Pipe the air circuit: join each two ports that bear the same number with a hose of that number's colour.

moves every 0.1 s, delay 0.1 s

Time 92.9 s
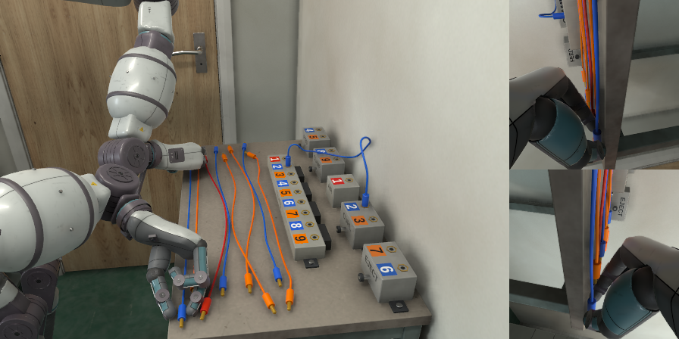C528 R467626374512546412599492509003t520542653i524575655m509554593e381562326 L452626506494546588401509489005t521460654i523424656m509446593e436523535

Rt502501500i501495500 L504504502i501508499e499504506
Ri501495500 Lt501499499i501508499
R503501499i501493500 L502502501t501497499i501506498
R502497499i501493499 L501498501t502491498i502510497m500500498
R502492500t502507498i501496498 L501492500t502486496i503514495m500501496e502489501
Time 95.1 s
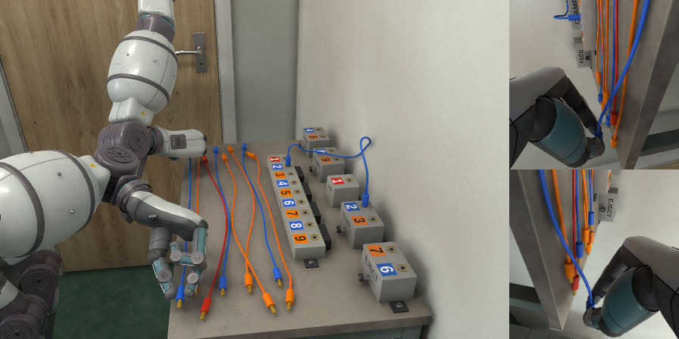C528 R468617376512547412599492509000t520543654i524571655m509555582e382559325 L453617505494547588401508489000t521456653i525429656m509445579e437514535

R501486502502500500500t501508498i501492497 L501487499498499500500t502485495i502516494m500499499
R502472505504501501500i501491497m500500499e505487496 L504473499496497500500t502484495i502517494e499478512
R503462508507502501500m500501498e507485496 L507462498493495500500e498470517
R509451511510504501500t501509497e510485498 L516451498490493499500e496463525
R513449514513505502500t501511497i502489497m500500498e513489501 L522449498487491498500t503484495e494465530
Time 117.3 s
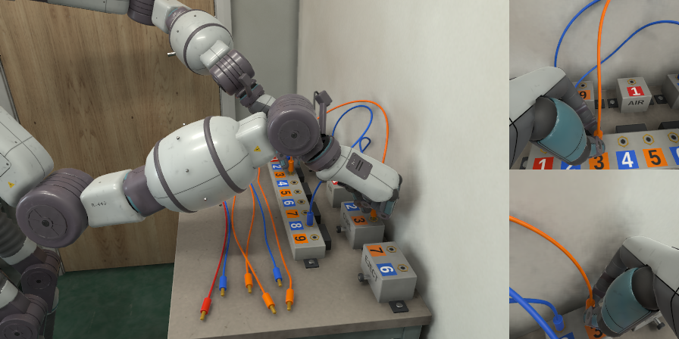C528 R553609416525588540582503443000t521544653i524570655m508556578e409602410 L518613477509589455405494470000t521456654i524430656m509444578e420535582

Rt503517495i503483494
hold
R500505500 L499505500
hold
hold
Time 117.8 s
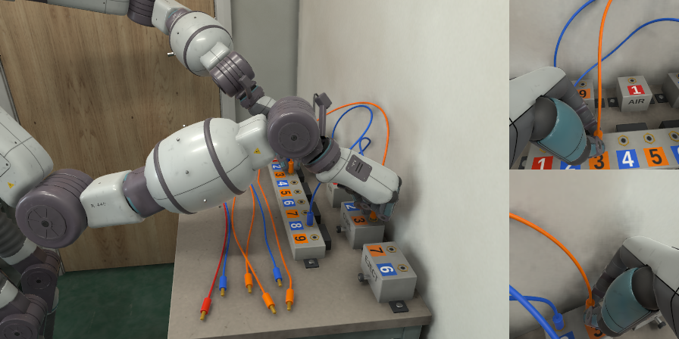C528 R553609416525588540582502443000t521544653i525570655m508556578e409602410 L518614477509589455405494470000t520456654i524430656m509444578e420535582

R501505501 L500505500500500501500
R501506501t503524492i504476491m500500501 L500506500499500501500t504474490i505526489m500501501
R501507501499500501500t504527490i505473489 L500508500498500501500t504470488i506530487
R502509501499500502500i505472488 L500510501497500502500
R502512502t503527490 L500512501497500502500
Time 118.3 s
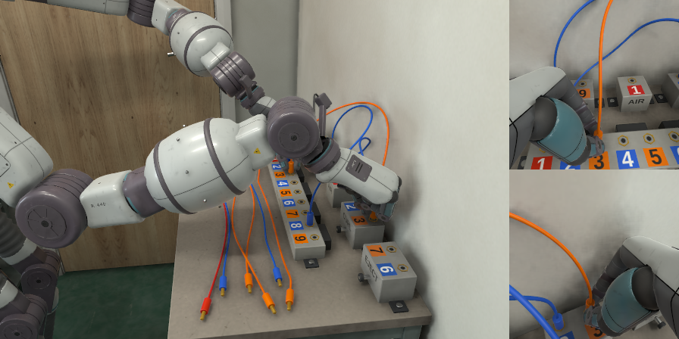C528 R553609416525588540582502443000t521544653i524570655m508556579e409602410 L518614477508588453405493470000t520455654i524430656m509444579e420536582

R502515502499500502500m500500499e500500495 L500514500i506530487e499505500
R501517502e498501491 L499516499e500506499
R501518501 L499517499e500506498
R502519501 L500518498
R502515502
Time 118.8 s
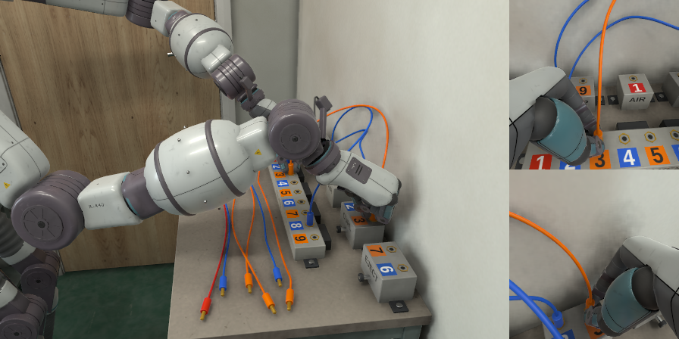C528 R553611416525589539582502443000t521544653i524570655m508556578e409601408 L518615477508587452405492471000t520455654i524430656m509444578e419536582

hold
hold
R502510502 L500510499
R502506501 L500505499
R501501501 L500501499
R501498501 L500498499
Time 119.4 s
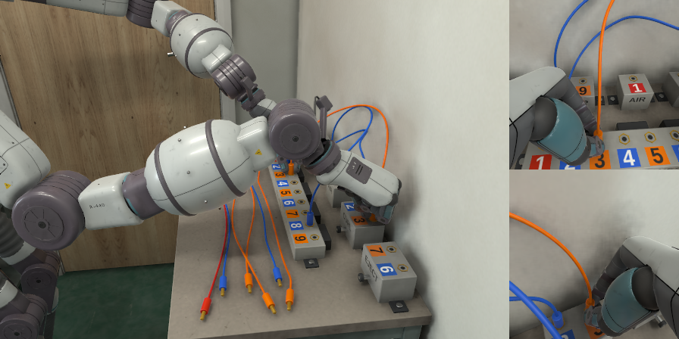C528 R553611416524589539582503443000t521544653i524570655m508556578e409602408 L518615477507587452405492471000t520455654i524430656m509444579e420536582

R501499501 L500500499
R500502501 L499502499
L499503499t504472490i505527489m500500499
Lt505471489i506529487
R500503500t504522492i504478491 Lt505470489i506530487
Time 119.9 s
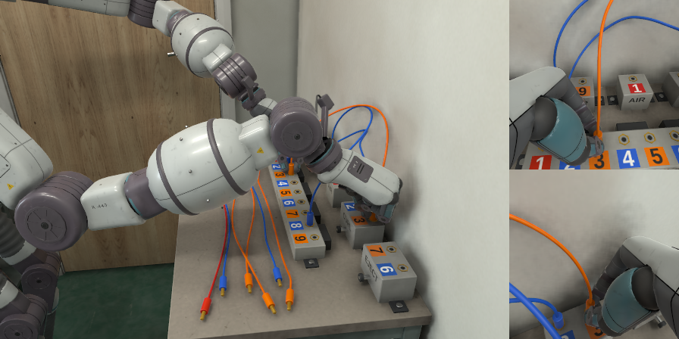C528 R553610416524589539582503443000t520544653i524570655m508556578e409601408 L518615477507588452405492471000t519456654i524430656m509444578e419536582

Rt504523492 Lm500500501
Rt505525491i505475490
Rt502513496i502487495 Lt505473490i505527489m500500502
Rt499500500i500499500 Lt503486495i502512495m500501506
Rt500499500i500501500 Lt502501498i500497498m500502510
Lt502507499i499492499m499501508
Rt500499500i500500499 Lt502508500i499492499m499500510
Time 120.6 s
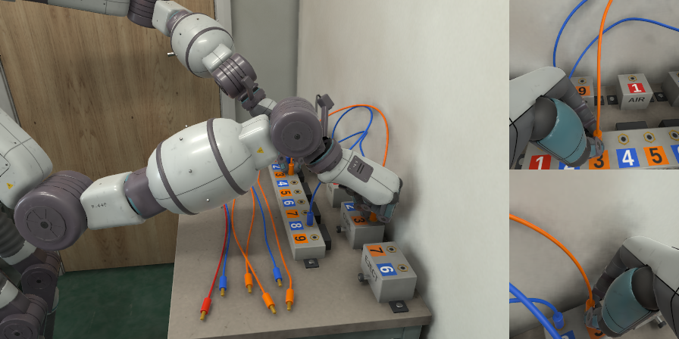C528 R553610416524589539582503443002t520542654i524572656m508556578e409601408 L518615477507588452405491471001t520458653i524426655m509446585e420536582

Ri500501500 Lt502507501i499493500m499498508
Rt500496499i499505499m500500501 Lt501502500i500498500m500499507
Rt501493499i499508499m500500502 L500504501t500499500m500499507
Rt501492499m500498508 Lm500501506
Rt501497500i499503500m500498510 Li500501500
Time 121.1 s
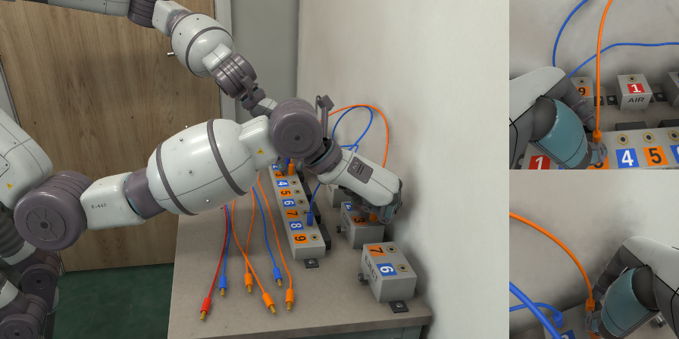C528 R553611416523589539582503443011t521536653i523579654m508555581e409601408 L518615477507588452405492471009t522462653i524421655m508445595e419536582

Rt501501501m500500507
Rt501503501m500501505
R500498499i500499500m500500503 L499501502m500501501
R499493497m500500503 L499496504
R495483493m500500502 L498486509m500501500e497489510
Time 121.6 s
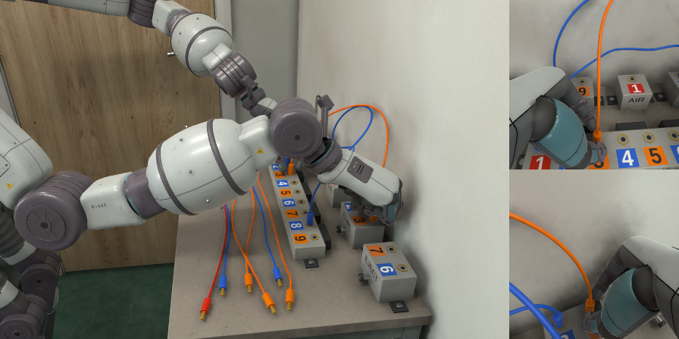C528 R553610416523589539582503443009t521537653i523579655m509554591e409601408 L518614478507588452405491471008t522462653i524422655m508446597e419536583

R490472489500499501500m500500502 L495474514m500500498e496481516
R484462484498499502500 L491462518502500501500m500499497e495472520
R477457481494498503500 L486456520506500502500m500499497e495466520
R471457479491497505500 L480456519510501502500e496462517
R465460477490496506500 L476459519512501503500m500500499e496460515
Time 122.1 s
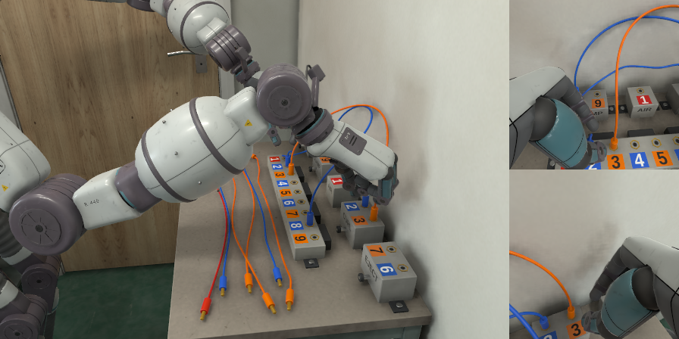C528 R544591408520592533583502445009t521537654i523579655m509554592e410599400 L512596486506591458405493470008t522462653i524422655m508446594e417522592

R461466477488496508500 L472465518514501504500e497461510
R458473478485495509500 L469471516517502505500e499462505
R458480480483494509500 L468478514519502505500e503464498
R459489482483494510500 L469485511520502505500e506468492
R462495484482494509500 L471492509521501505500e509472486
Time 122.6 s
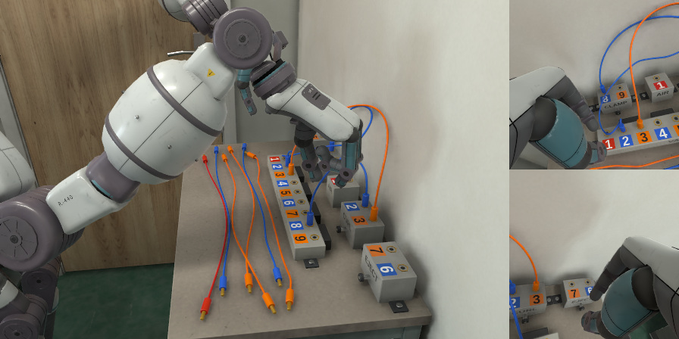C528 R523579397506599510587500452009t521537654i523579655m509554592e408596386 L497584496500599485405496470008t522462653i524422655m508446593e417504594

R465497486482494509500 L473495506521502505500e511475481
R467503488481494509500 L475500505521502505500e513479477
R469506488481494508500 L476503505521502505500e514483475
R470509490481494507500 L477506504521501505500e515485471
R471512490482494507500 L477510504521501505500e516489469
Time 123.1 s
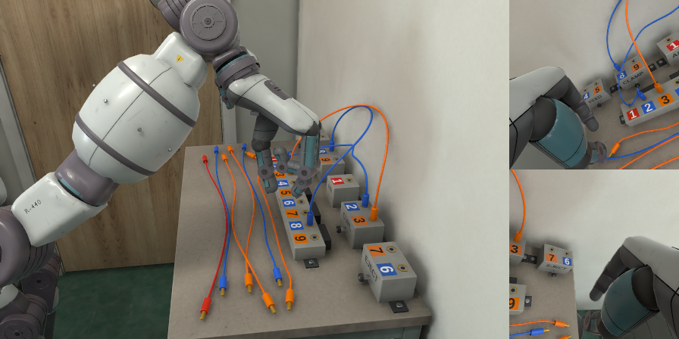C528 R506580389494597477592497461009t521537654i523579655m509554592e401594371 L484584500494598519404499472008t522462653i524422655m508446593e422495584

R472514491482494507500 L478511503521501504500e516492467
R473518491482494506500 L479515503521502504500e516496465
R473521492481494505500 L480517503521502504500e516499463
R473524491481495505500 L480521503521501504500
R473529491481495504500 L479526503521501503500
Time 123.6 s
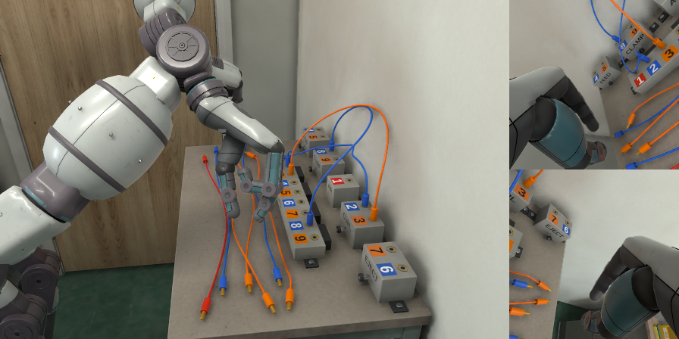C528 R492589384489584446596495472009t521537654i523579655m509554592e390592358 L473591504489585552403503474008t522462653i524422655m508446593e429493568

R474533491481494504500 L480531503521501503500
R475541492481494503500e472496476 L480538503520502503500e515523457
R476548492482495503500e473497479 L481546503520501503500e513530456
R480550493485496502500 L485547502517501503500e510534459
R487547495488496502500 L490544501514501502500e506535466
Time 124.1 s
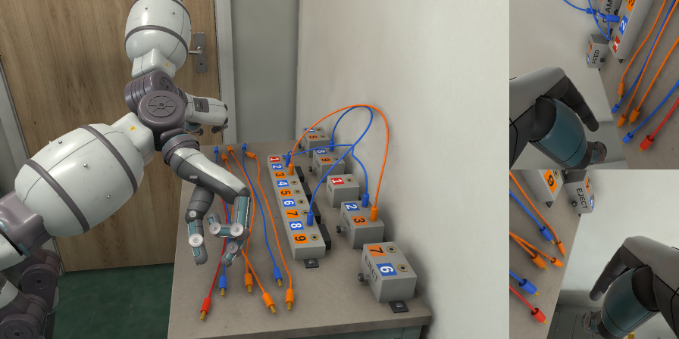C528 R479609378491562422598492483009t521537654i523579655m509554592e376591347 L464609507486562577403507478008t522462653i524422655m508446593e436506548

R493536498492497501500 L495535501509501501500e503528476
R497524500 L497525501
R499513501 L499514500
R500505500500500500500
hold
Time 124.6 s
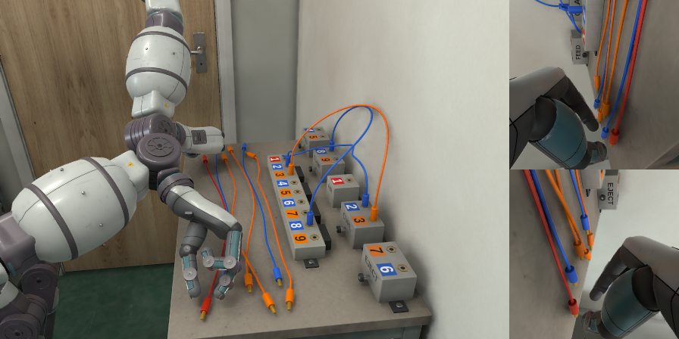C528 R478620378493556417599492486009t521537654i523579655m509554592e373593347 L463620508487556582403508479008t522462653i524422655m508446593e436515541

hold
hold
R499506500497500500500 L500506501503500501500
R499511501494501500500 L500512501506500501500e499518494
R499515501493501501500 L500516500507500502500e499526493
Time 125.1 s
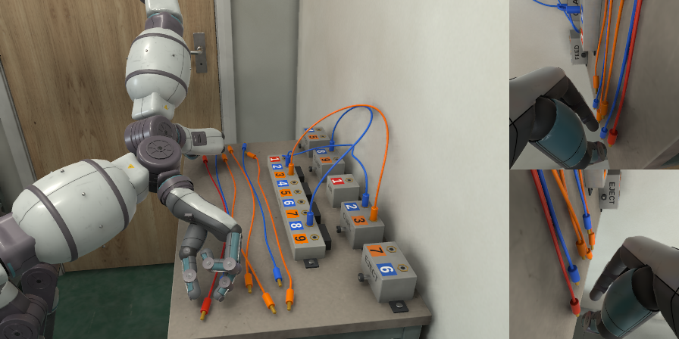C528 R477622377492552415599492486009t521537654i523578655m509554592e373593348 L462622508486552584402507479008t522462653i524422655m508446593e436518540

R501512501494501501500 L501513499507500501500e498523494
R501510501496500501500 L501509500e498517496
R500507501498500500500 L500507500502500500500e498512500
R499505500 L499505501e498508502
R499504500 L499504500e499506501
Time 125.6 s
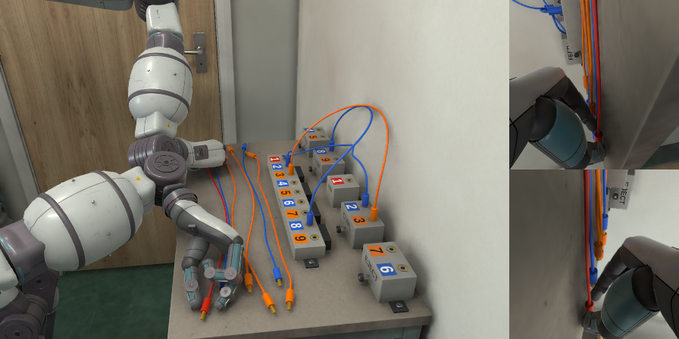C528 R478626378491547412599492485008t521538653i523578655m509554592e374595351 L463626508485547587402508479007t520461653i523422655m508446593e435526539

L500503500
Lt502501500
Lt503502501
R500502500t503498500 Lt504502501
hold
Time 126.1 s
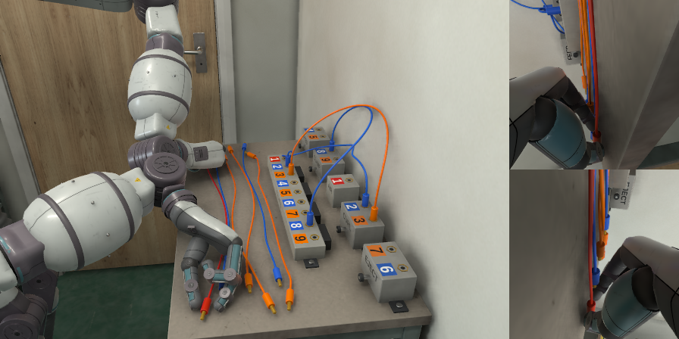C528 R477626378491547412599492485007t519539653i523579655m509554592e374595351 L463626508485547587402508479007t519461653i523421655m508446593e435527539

Rt502503500i500497500 Lt503498500i500503500
R500504500i500495500 L500503500t502496500i500504500
Li500505500
Rt503505500i501493500 Lt503495500i501506500
Ri501492499 L500503501t502495500i501507499
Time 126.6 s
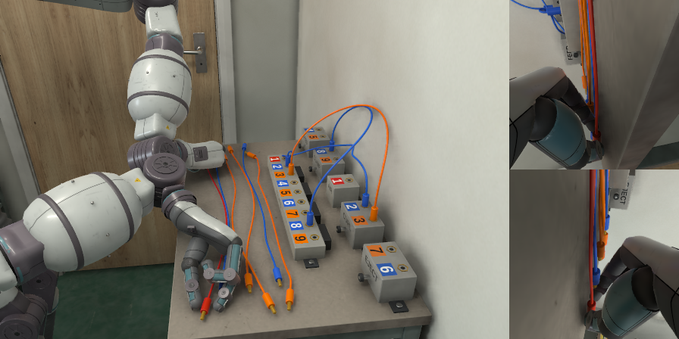C528 R477626378491547412599491485005t519540653i523578656m509554592e374595351 L463626508485547587402508479005t519459653i523422656m508446593e435527538

Rt502505500i501491499 Li501509499
R500502499t502505500i501490499 L500501501t502495500i501510499
R500498499t502505500i501490499 L500497501t502495500
R500492499t502505500i501490499 L500491500t502495500i502511499e502489500
R500485501t502503499i502491497 L501485499t502496499i502509498m500500499e503482498
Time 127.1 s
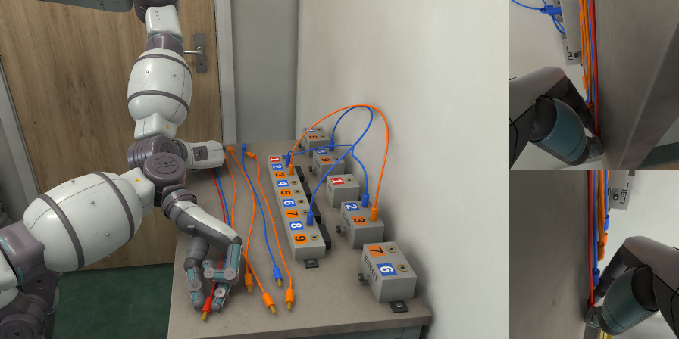C528 R478625378491547412599492485000t520544654i524572657m509554592e374595350 L463625508485547587402508480000t520456654i524427657m508446593e436526539

R501480503t502509497i502489496m500500497 L501480496t502492497i502511496m500500496e503478496
R500481503t501509497i501491497m500499496 L500480496t501493497i501509496e502480496
R500485503t501508497i501493498 L500485497i501508497m500500496e501485497
Rt500508498m500500496 L501492499m500500496
R500499501m500500496 Lm500500496
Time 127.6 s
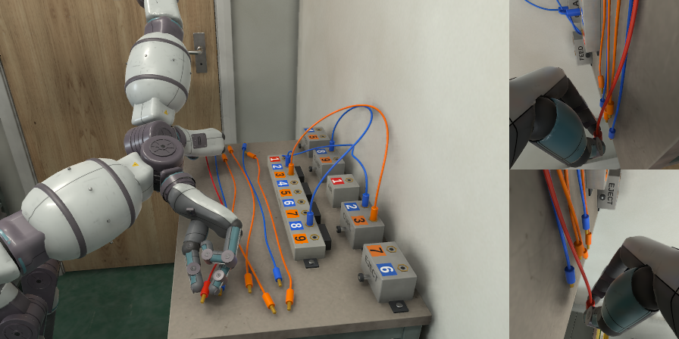C528 R478617379491547412599492486000t521544653i524572656m509554588e376593350 L463617507486547587402508480000t521457653i524429656m508446588e436517537

Rm500500496
Rm500500496 Lm500500496
R500499500t500508497i501491497 L500499500t501491498i501509498
R501494500501501500500t500509497m500501497 L501495500499500500500i501509497m500500496
R504487500503501500500m500501497 L502487500497499500500m500499497
